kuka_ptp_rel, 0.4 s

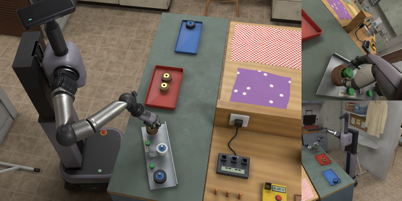R joints 127 81 52 127 -120 -69 66, 461 -268 979, 0 0 -100, 96 -27 0, 33, tips 13 17 104, 20 62 105, 5 62 105, -9 34 56. Torso joints 776. Base. Camera 563 -1171 2381, -6 60 -80, 100 1 -7

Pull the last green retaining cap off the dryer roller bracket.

GRIP(23.2)
SET_thumb({thumb_x 0.0, thumb_y 4.8, thumb_z 0.1})
SET_index({index_x 0.1, index_y -6.2, index_z 0.2})
SET_middle({middle_x 0.0, middle_y -5.8, middle_z 0.5})
SET_ring({ring_x 0.0, ring_y 0.0, ring_z -1.1})
